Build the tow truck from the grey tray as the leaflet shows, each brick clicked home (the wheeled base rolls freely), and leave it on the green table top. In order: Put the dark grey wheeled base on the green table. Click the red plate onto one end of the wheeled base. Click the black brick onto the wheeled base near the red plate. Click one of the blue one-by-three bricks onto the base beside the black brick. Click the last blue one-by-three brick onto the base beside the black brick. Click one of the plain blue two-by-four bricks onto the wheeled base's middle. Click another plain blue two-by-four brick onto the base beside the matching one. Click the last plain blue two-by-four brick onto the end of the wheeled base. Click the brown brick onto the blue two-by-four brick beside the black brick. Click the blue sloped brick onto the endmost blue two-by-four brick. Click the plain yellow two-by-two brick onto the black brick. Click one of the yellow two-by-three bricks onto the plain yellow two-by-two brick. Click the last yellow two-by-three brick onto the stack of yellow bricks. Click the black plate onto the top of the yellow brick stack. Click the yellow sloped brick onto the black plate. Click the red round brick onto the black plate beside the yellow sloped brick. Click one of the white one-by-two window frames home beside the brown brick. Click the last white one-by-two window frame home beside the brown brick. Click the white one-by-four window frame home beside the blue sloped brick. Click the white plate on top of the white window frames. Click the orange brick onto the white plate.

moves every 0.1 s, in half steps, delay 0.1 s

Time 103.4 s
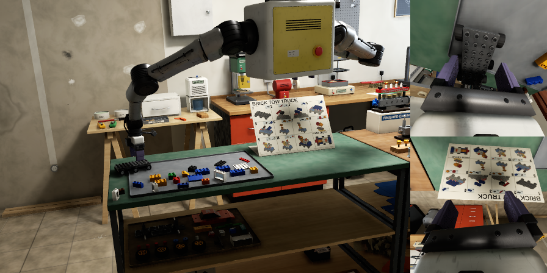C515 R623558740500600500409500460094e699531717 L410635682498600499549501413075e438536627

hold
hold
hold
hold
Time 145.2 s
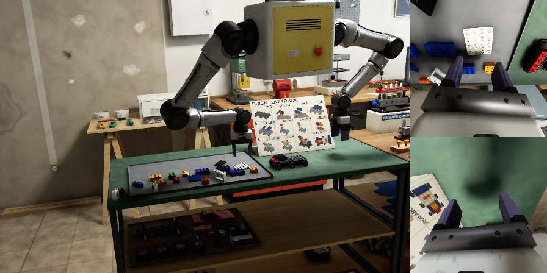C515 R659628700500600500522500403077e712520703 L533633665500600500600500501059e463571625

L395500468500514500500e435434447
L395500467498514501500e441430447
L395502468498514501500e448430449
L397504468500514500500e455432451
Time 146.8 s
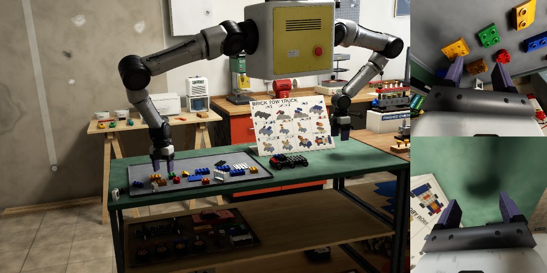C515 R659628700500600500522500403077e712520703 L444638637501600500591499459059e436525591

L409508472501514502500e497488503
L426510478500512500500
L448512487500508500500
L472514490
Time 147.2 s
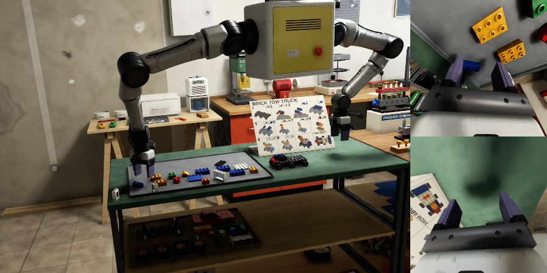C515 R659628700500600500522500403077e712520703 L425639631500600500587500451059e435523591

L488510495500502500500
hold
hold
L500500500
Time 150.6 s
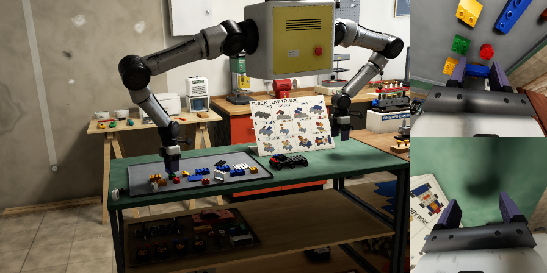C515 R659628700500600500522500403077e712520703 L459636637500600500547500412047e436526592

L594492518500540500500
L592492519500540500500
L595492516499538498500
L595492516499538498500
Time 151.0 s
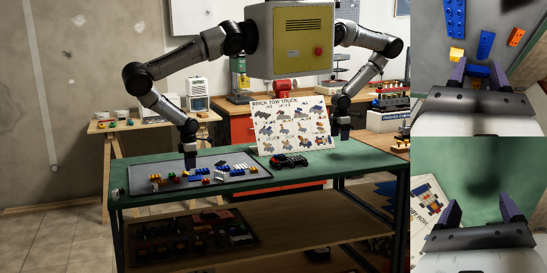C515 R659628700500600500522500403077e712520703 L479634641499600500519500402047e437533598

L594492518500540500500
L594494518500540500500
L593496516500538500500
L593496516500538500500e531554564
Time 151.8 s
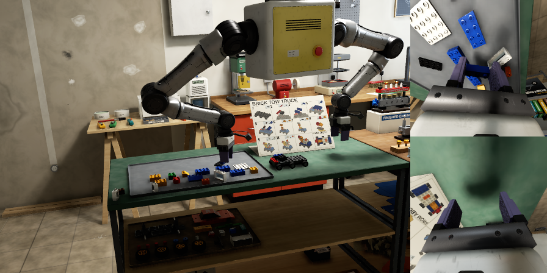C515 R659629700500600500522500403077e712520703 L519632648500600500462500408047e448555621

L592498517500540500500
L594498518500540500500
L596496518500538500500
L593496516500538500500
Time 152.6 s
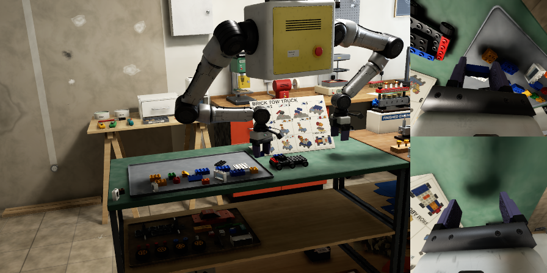C515 R659629700500600500522500403077e712520703 L559630656499600500417499444047e479573652

L592498517499538498500
L583502516500534500500
L567510512502528499500
L542518507500518500500
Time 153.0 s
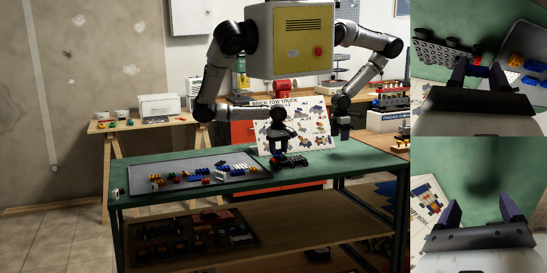C515 R659628700500600500522500403077e712520703 L578630660499600500405499469047e497575663

L520520502500508500500
L504516501
L500508500
L498502501500500500500
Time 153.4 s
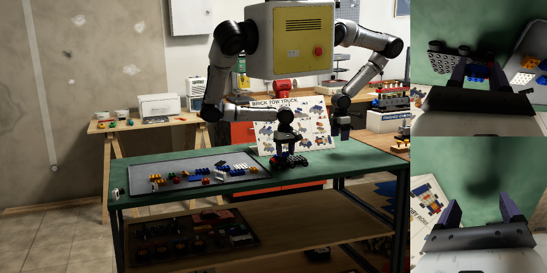C515 R659628700500600500522500403077e712520703 L584634661499600500403500477047e504576665

L500500500
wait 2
L496508501
L495518504
L495520504
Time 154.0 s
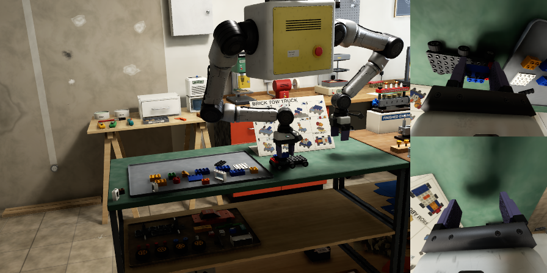C515 R659628700500600500522500403077e712520703 L584635661500600500403500477047e503576665

L497516503
L498512501
L498508501
L498504501
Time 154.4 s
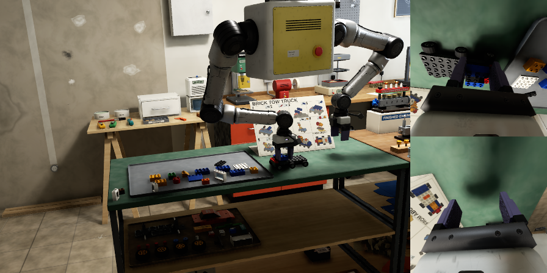C515 R659628700500600500522500403077e712520703 L583638661499600500403500477047e503576664

L498504501
L500506500
L500508500
L500508500
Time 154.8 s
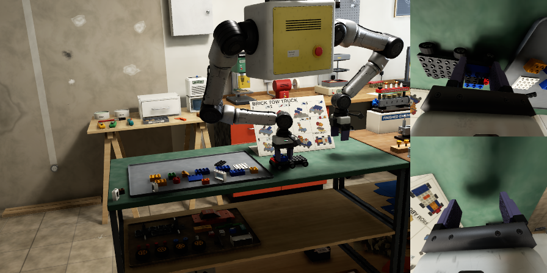C515 R659628700500600500522500403077e712520703 L583639661499600500403499477047e503576664

L497510499
L497512499
L497512499
hold
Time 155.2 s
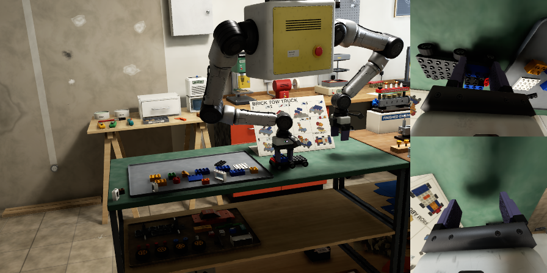C515 R659629700500600500522500403077e712520703 L583640661499600500403500477047e503576664

hold
L497508499
L500504500
L500502500
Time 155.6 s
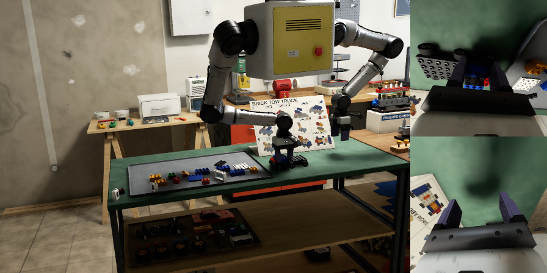C515 R659629700500600500522500403077e712520703 L583640661499600501403500477047e503576664

L500500500
L500500500
hold
hold
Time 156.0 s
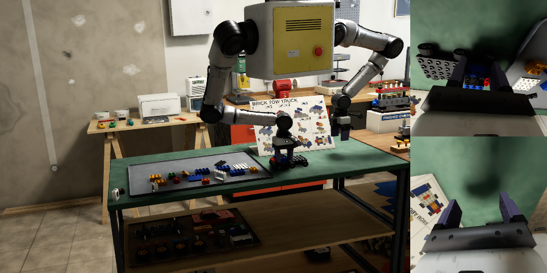C515 R659628700500600500522500403077e712520703 L583640661500600500403500477047e503576664

hold
hold
hold
L500500500499500498510
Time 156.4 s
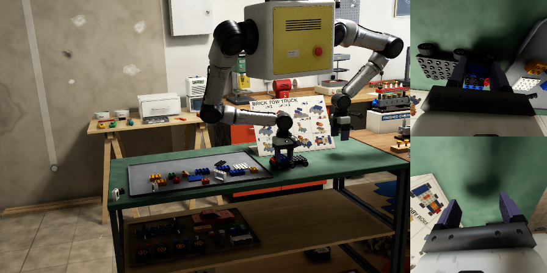C515 R659628700500600500522500403077e712520703 L583640661500600500403500477047e503576664

L500500500499500498506
hold
hold
L500492500
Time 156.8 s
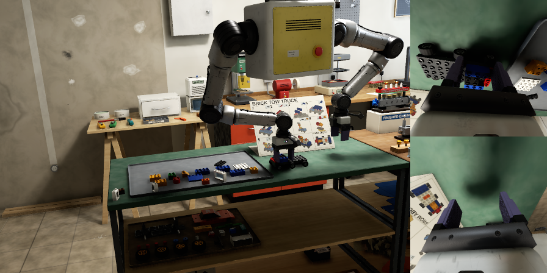C515 R659628700500600500522500403077e712520703 L583640661500600500403500477057e503576663

L500478500
L489468497
L466466492
L438476484
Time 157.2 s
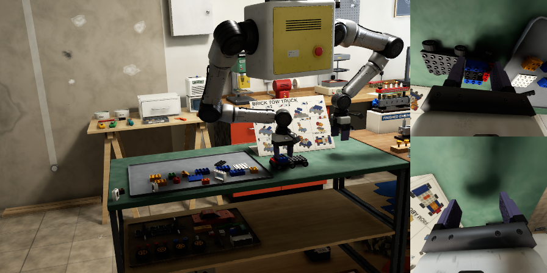C515 R659628700500600500522500403077e712520703 L581635661501600500403501477053e501575664

L415490479
L404502476501498502522
L402506475
L401510473
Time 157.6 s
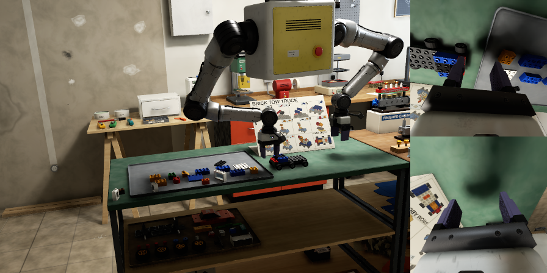C515 R659628700500600500522500403077e712520703 L563633656500600500403500476053e486571661

L402514475
L404518474
L406520476500498500500
L415520479
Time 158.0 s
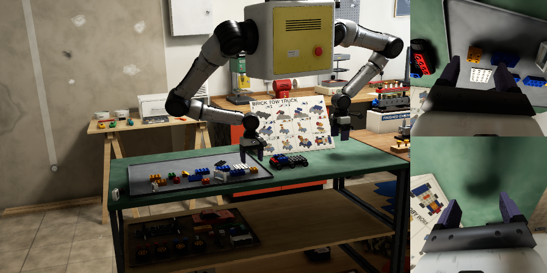C515 R659628700500600500522500403077e712520703 L543636651500600501403500476074e468564652

L429520483
L452518488
L472516492
L489510497
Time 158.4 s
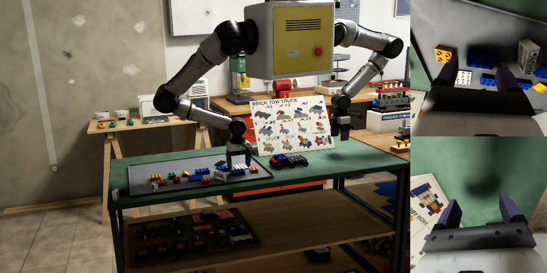C515 R659629700500600500522500403077e712520703 L529640647500600501403500475075e457558643

hold
L500502500
hold
hold
hold
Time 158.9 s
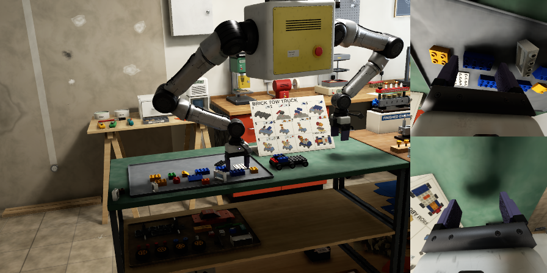C515 R659628700500600500522500403077e712520703 L528641647500600501403500475075e456558642

L500514500498498501500
L500528500
L501532502500498500500
L501526502
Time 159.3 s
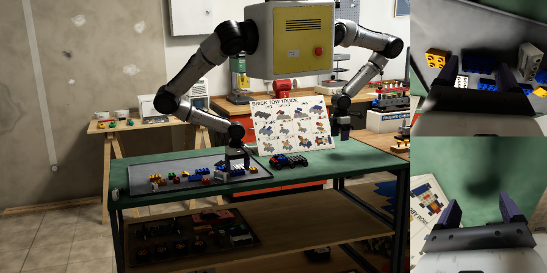C515 R659628700500600500522500403077e712520703 L528645647500600500403499474075e457559642

L498520501
L500516500
hold
L500502500
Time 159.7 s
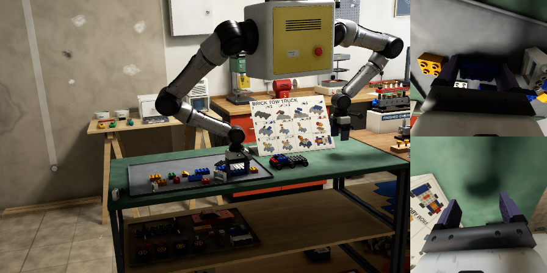C515 R659628700500600500522500403077e712520703 L528649647500600500403500474075e459561642

hold
L500500500500500500460
L500500500500500500460
L500500500500500500460
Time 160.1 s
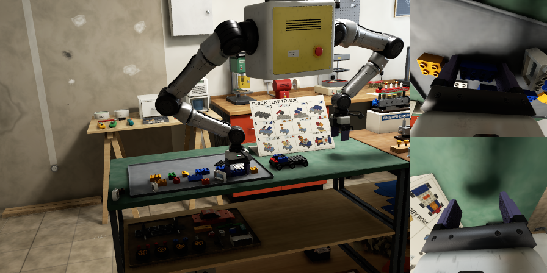C515 R659629700500600500522500403077e712520703 L528649647500600500403500474075e459561642

L500500500500500500460
L500500500500500500460
L500500500500500500490
L500492500500500500490
L500478500500500500490e490496482
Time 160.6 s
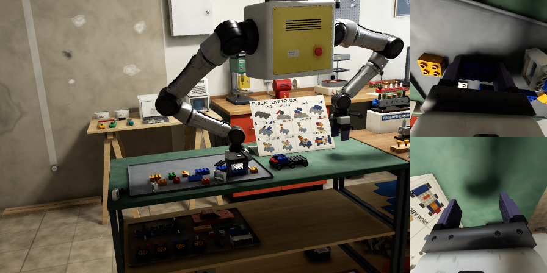C515 R659628700500600500522500403077e712520703 L528649647500600500403500474064e459561642

L505462503500496500500e488496476
L516452503500488500500e494498487
L531456511500480500500e507508502
L544470519500470500500
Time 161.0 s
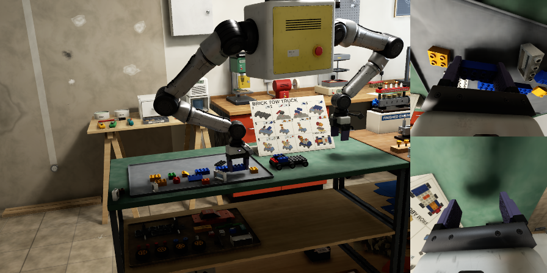C515 R659629700500600500522500403077e712520703 L530642648500600500405500470064e457560639

L553482523500464500500
L555486522500462500500
L555488522500462500500
L555488522500464500500
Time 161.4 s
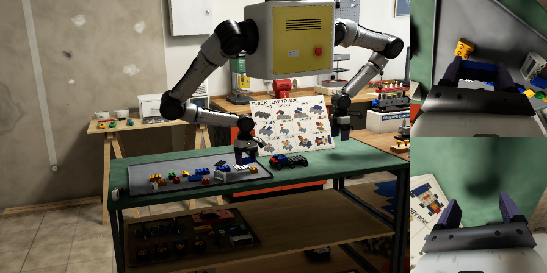C515 R659628700500600500522500403077e712520703 L540637652500600500415500448064e463566641

L555488522500464500500
L555490522502462499500
L553490523502462499500
L553490521500462500500
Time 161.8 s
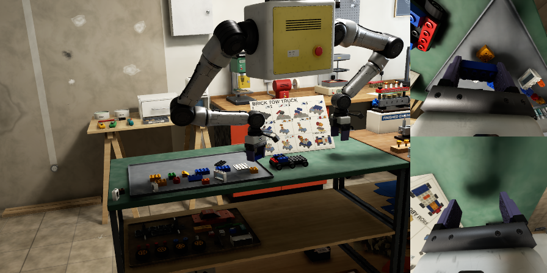C515 R659628700500600500522500403077e712520703 L552635657500600500432500427064e473573642

L553490523500464500500
L555492522500464500500e554524510
L555496522500462500500e554520516
L555498522500462500500e554520512
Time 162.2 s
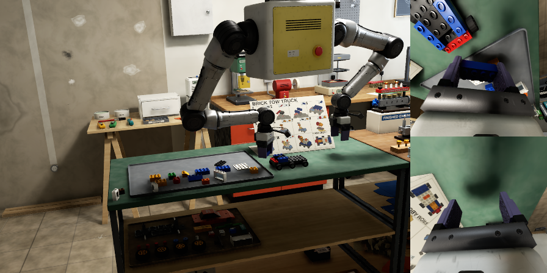C515 R659628700500600500522500403077e712520703 L563633662500600500455500411064e484579643

L555498522500462500500
L555496520502464499500
L555498520502464499500
L553498523500462500500
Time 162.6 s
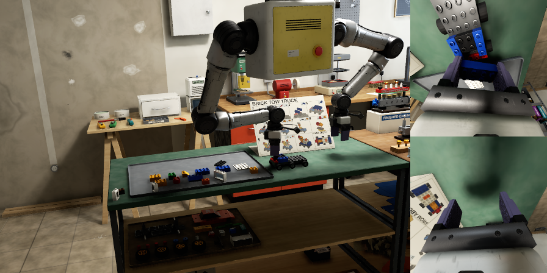C515 R659628700500600500522500403077e712520703 L575632666500600500481500402064e496584645

L553498523500462500500
L553498523500464500500
L548504518500468500500
L538514515502474499500
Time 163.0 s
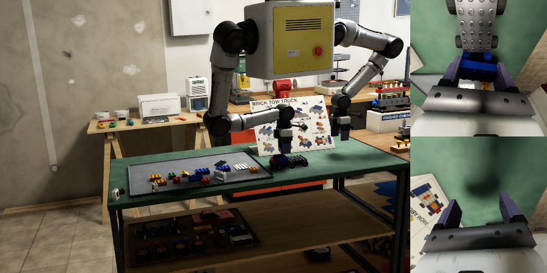C515 R659628700500600500522500403077e712520703 L586632671500600500509500400064e510587644

L526520510502482499500
L512520505500490500500
L505514503
hold
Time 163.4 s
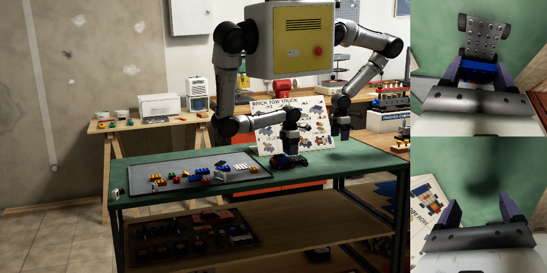C515 R659628700500600500522500403077e712520703 L592636673500600500523500403064e517589643

hold
hold
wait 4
L497510499
L495518497
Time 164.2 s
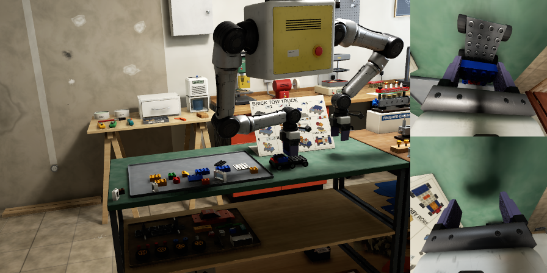C515 R659628700500600500522500403077e712520703 L593636674500600500523500403064e517589643

L495520497
L497516499
L498512501
L500508500
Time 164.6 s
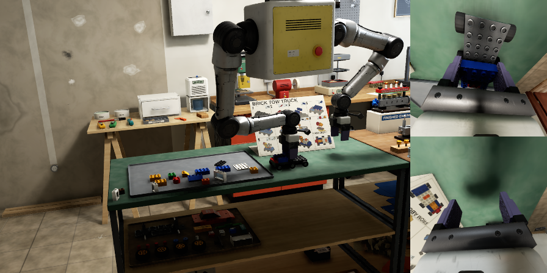C515 R659628700500600500522500403077e712520703 L592640673500600500523500403064e517589642

L500506500
L499506498
L497508499
L496512499
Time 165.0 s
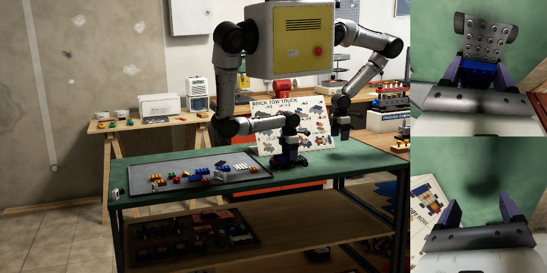C515 R659628700500600500522500403077e712520703 L592642673500600500523500403064e517589642

L495516497498500501500
L492522496
L492528496
L492528496
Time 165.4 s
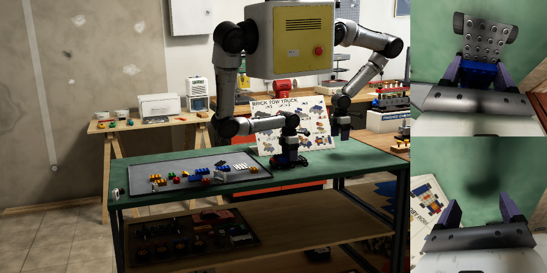C515 R659628700500600500522500403077e712520703 L591642673500600499523499403064e517589641

hold
hold
L495518497
L497510499
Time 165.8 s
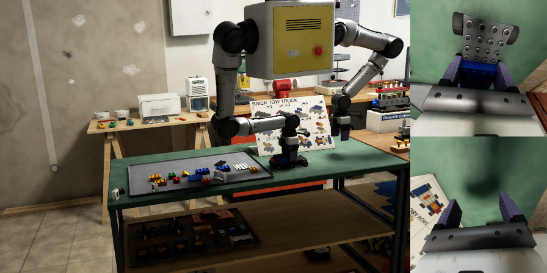C515 R659629700500600500522500403077e712520703 L591643673500600500523500403064e517589641

L500504500
L500500500500500500500
hold
hold
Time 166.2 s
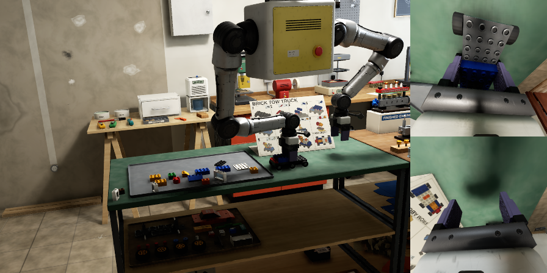C515 R659629700500600500522500403077e712520703 L591643673500600499523499403064e517589641

hold
L502500499500500500510
L502500499500500500505
hold
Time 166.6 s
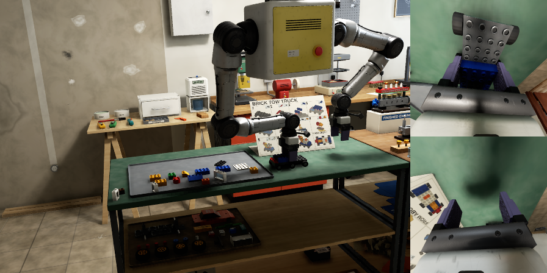C515 R659628700500600500522500403077e712520703 L591643673500600500523500403064e517589641

L500500500
L500492500
L500478500
L494464500500496500500
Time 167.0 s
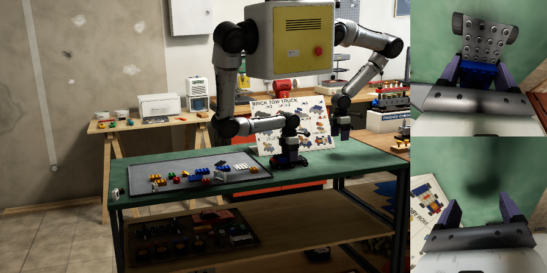C515 R659628700500600500522500403077e712520703 L592642673500600500523500403069e517589641

L481454500500490500500
L463460497500480500500
L446478494500472500500
L436494491501466502506
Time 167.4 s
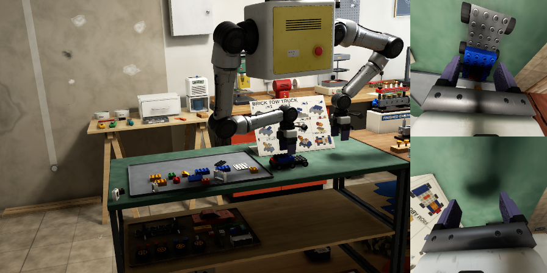C515 R659628700500600500522500403077e712520703 L588633673500600500530500405069e513589640

L432500492501462502500e449500464
L432500492500462500500
L433502494500464500500
L434502492500464500500
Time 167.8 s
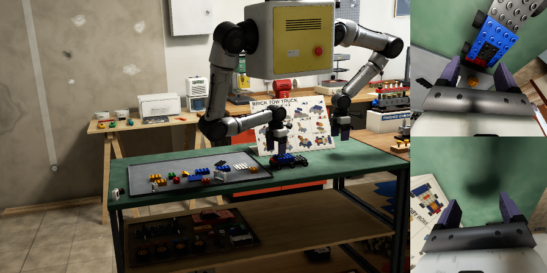C515 R659628700500600500522500403077e712520703 L574633671500600500554500416074e502589632

L434502492500462500500
L432502492500462500500
L432502492500464500500
L434504492500464500500
